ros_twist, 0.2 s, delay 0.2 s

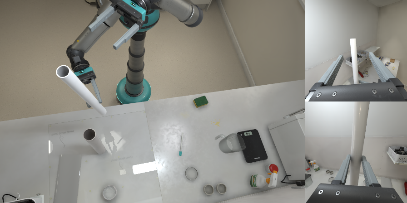R 568 -282 637, 97 23 -8, 22 -97 -13, 33. L 483 -205 908, 67 -74 -5, -74 -67 2, 80. Camera 883 -201 1392, -35 18 -92, 19 98 11

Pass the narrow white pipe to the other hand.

right_twist: {linear: {x: -0.049, y: 0.025, z: -0.041}, angular: {x: -0.05, y: -0.04, z: 0.01}}
right_gripper: {position: 0.000}
left_twist: {linear: {x: 0.025, y: -0.037, z: 0.014}, angular: {x: -0.03, y: -0.04, z: 0.06}}
left_gripper: {position: 0.080}
